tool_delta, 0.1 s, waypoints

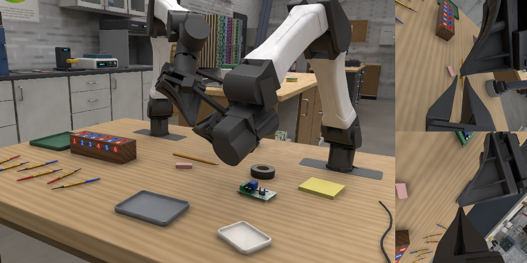R -8 154 723, -14 80 -59, 41 -49 -77, 1. L 5 164 710, -44 44 79, 57 -54 62, 15. Camera 293, 1 24 97, 100 -2 0

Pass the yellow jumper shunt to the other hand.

R500501501501500500499 L499501499500500499507
